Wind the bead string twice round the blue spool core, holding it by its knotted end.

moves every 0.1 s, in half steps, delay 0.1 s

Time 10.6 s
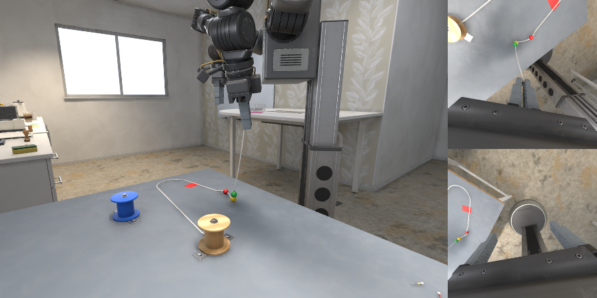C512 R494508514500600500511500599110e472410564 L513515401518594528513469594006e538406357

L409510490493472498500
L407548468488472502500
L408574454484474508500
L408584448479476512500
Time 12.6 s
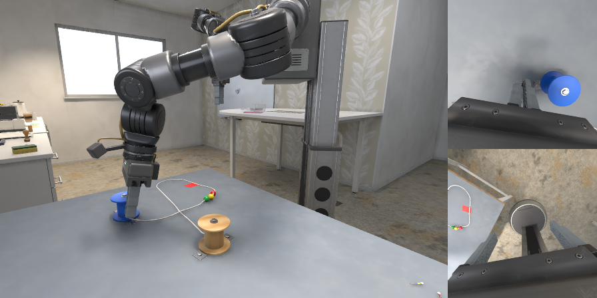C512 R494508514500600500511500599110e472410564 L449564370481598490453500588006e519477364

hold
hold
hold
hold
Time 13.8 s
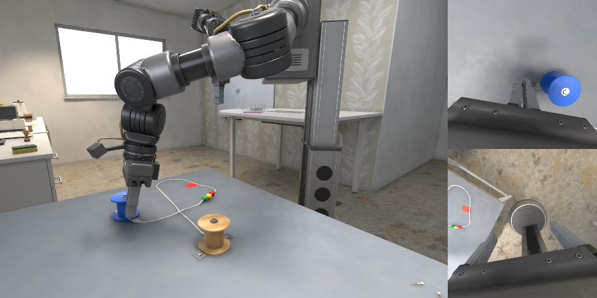C512 R494508514500600500511500599110e472410564 L449564370481598490453500588006e518477364

L436500485500502500500
L405500495
L391500515
L392500548
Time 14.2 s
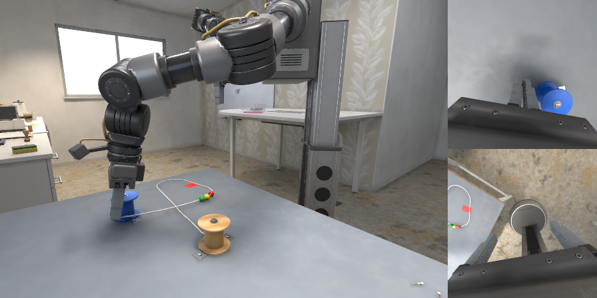C512 R494507514500600500511500599110e472410564 L437564368481598491454500589006e506481372

L406498575
L435498600
L463498613
L500498619
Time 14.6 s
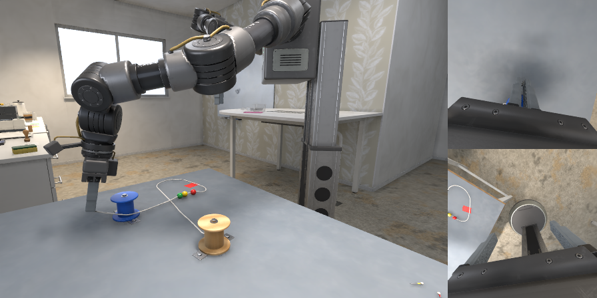C512 R494508514500600500511500599110e472410564 L421564383481598490454500589006e492485384

L533500613e506526513
L567500598e525512487
L592500574e533492465
L611500541e546472442
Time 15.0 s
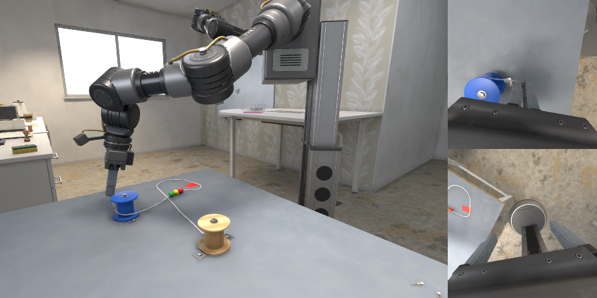C512 R494508514500600500511500599110e472410564 L425564401481598489454501589006e494488385

L623502511e554456430
L619502472e567448424
L608500442
L583500412
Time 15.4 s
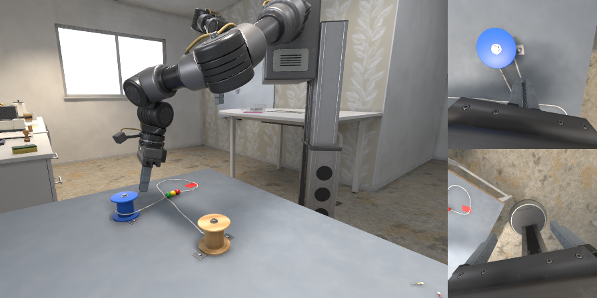C512 R494507514500600500511500599110e472410565 L449564404481598489454501589006e508479369

L555500393502500499500
L517498382
L485498381
L449498394
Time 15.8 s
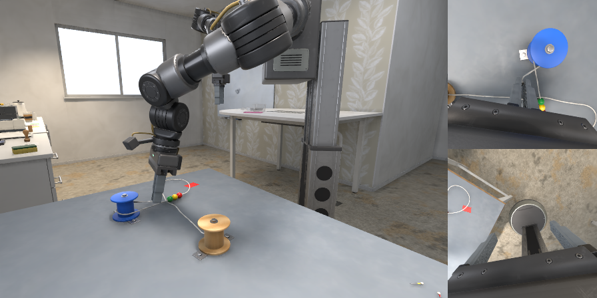C512 R494507514500600500511500599110e472410565 L458564384481598490454500589006e518470361

L421500413
L397500444
L385500473
L382498511
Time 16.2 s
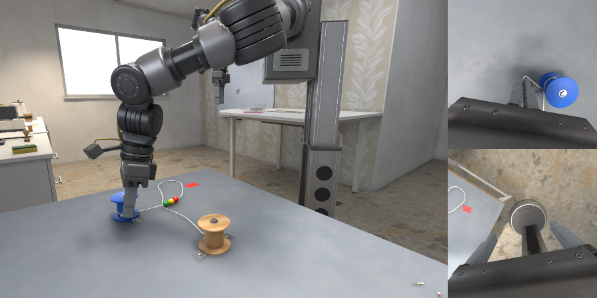C512 R494507514500600500511500599110e472410565 L442565368482598491454499589006e508474366

L387498546
L407498579
L432498600
L465498614
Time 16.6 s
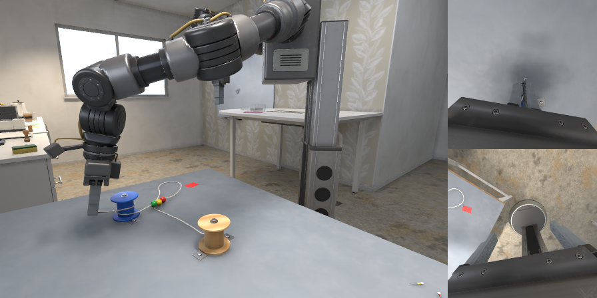C512 R494508514500600500511500599110e473410564 L423565377482598491454500589006e492479380

L498498618e483518527
L536500613e505518506
L567500600
L595500575
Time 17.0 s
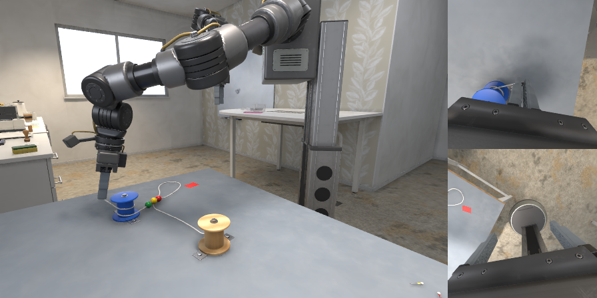C512 R494508514500600500511500599110e472410565 L424564399481598490454501589006e492482382

L612500545
L621500512
L621500481
L612500450
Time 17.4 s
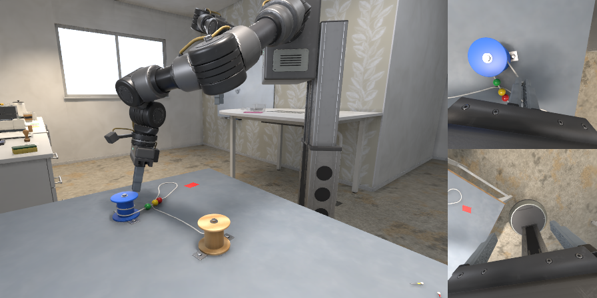C512 R494508514500600500511500599110e473410565 L444564406481598490454500589006e504482373

L596500424
L571500403
L545500388
L513500381
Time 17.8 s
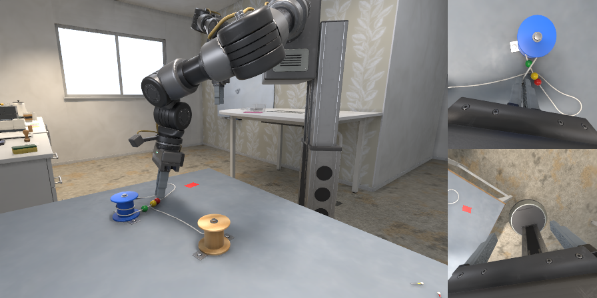C512 R494508514500600500511500599110e472410565 L460564392481598490454500589006e519472361

L486498379
L454498387
L429500398
L407502418
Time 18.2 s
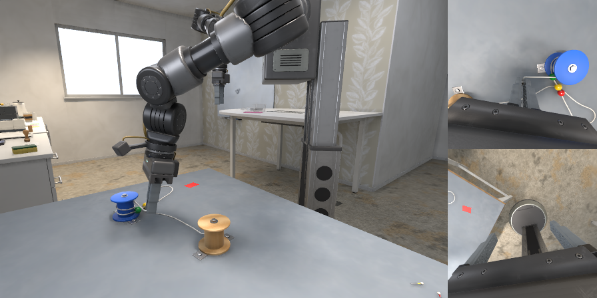C512 R494507515500600500511500599110e473410565 L456564371481598492455499589006e520469360

L391506442
L383514477
L383522503
L398528524
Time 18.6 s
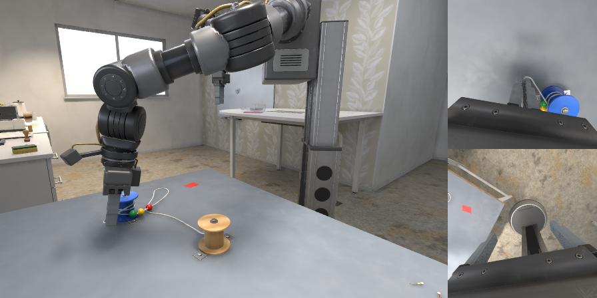C512 R494507515500600500511500599110e473410564 L436566364482598492455499589006e503477371

L415528536
L438524535
L453520531
L471512518
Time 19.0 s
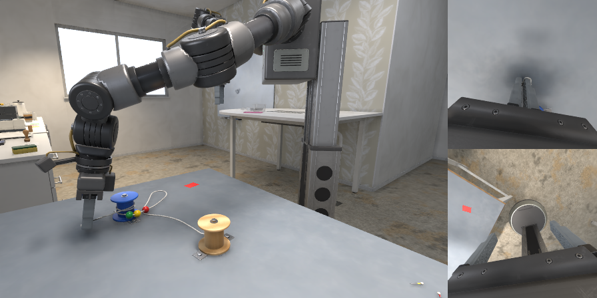C512 R494507515500600500511500599110e472410564 L423571370482598491454500589006e491481382

L481506508
hold
L493500501
hold
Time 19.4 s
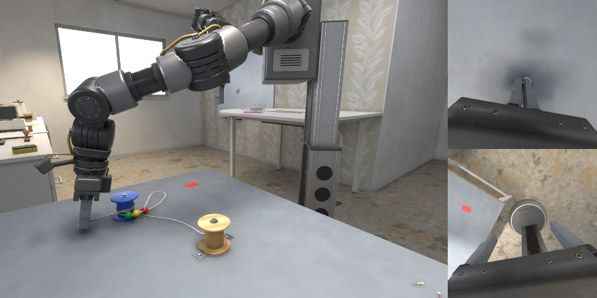C512 R494508514500600500511500599110e472410565 L421573372482598490454500589006e490482384

L497498500
hold
hold
hold
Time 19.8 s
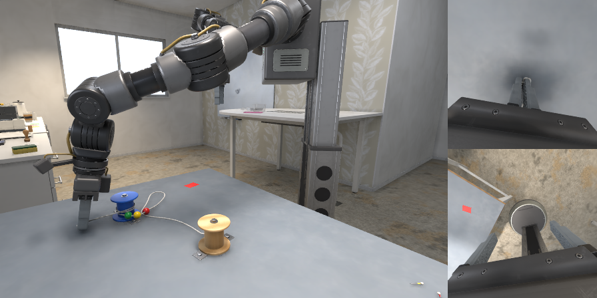C512 R494508514500600500511500599110e472410565 L420573372482598490454500589006e490482384

hold
hold
L500500500500500500524
hold
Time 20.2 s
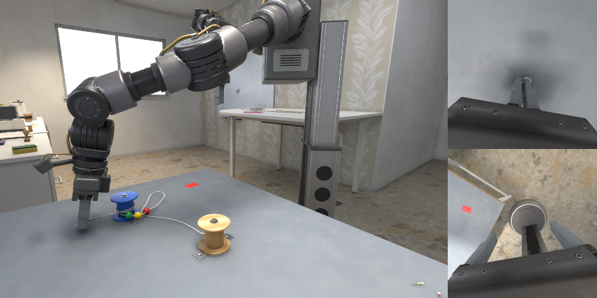C512 R494508514500600500511500599110e473410565 L420573372481598490454500589006e490482384

hold
hold
hold
hold
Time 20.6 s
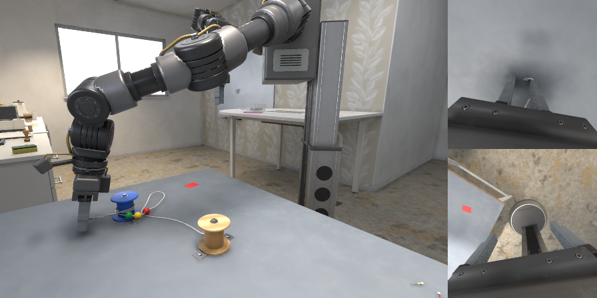C512 R494508514500600500511500599110e473410565 L420573372481598490454500589030e490482384

L501492502
L506472501
L510444500
L516418500
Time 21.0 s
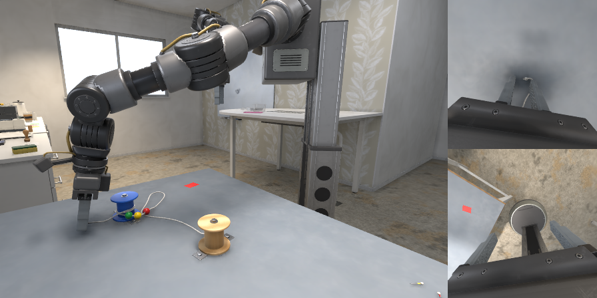C512 R494508514500600500511500599110e473410565 L421570372481598490454500589030e492480381

L527404501
L548414502e547456444
L572432503
L596456504
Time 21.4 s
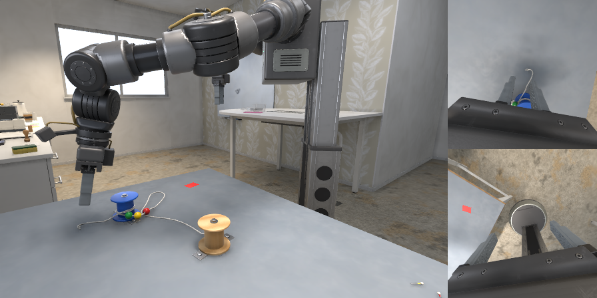C512 R494508514500600500511500599110e472410565 L427553372481598490454500589030e501472370

L606470503
L609478504
L605480505
L586484504
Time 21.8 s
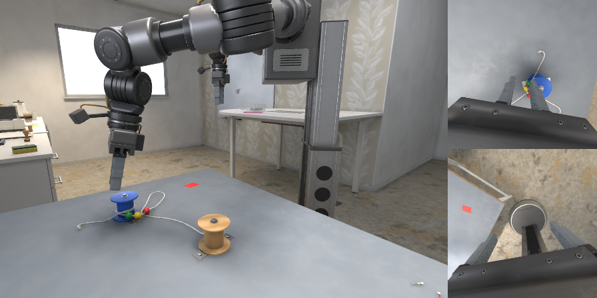C512 R494508514500600500511500599110e472410565 L446547372481598490454500589030e516464360

L563488505
L534496503
hold
hold
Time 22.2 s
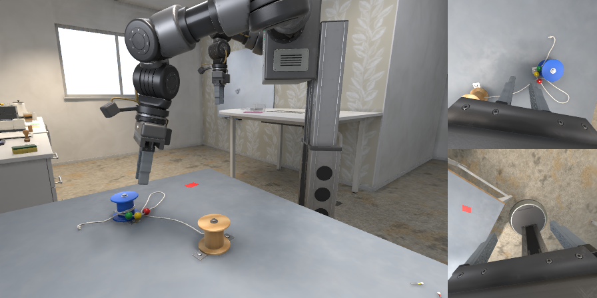C512 R494507514500600500511500599110e472410565 L457545373481598490454500589030e522459356

L500500500
hold
hold
hold
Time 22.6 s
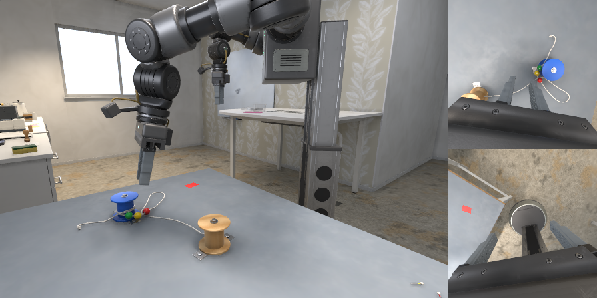C512 R494508514500600500511500599110e472410565 L457545373481598490454500589030e522459356

hold
hold
hold
hold
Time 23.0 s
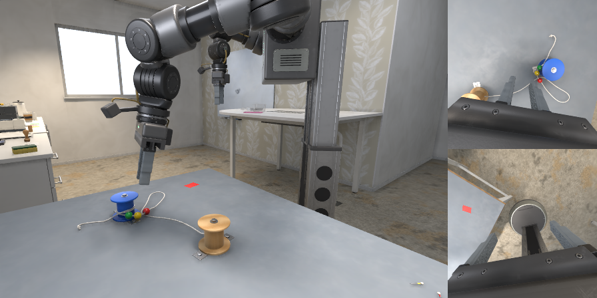C512 R494508514500600500511500599110e472410565 L457545373481598490454500589030e522459356

hold
hold
hold
hold
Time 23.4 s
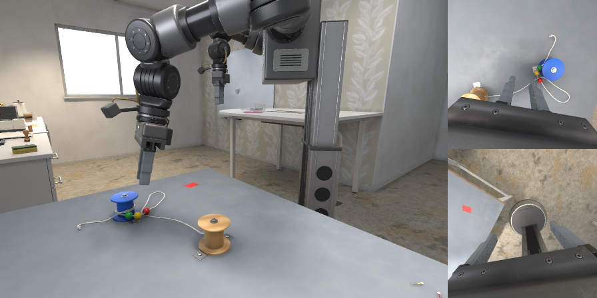C512 R494508514500600500511500599110e472410565 L457545373481598490454500589030e522459356

done
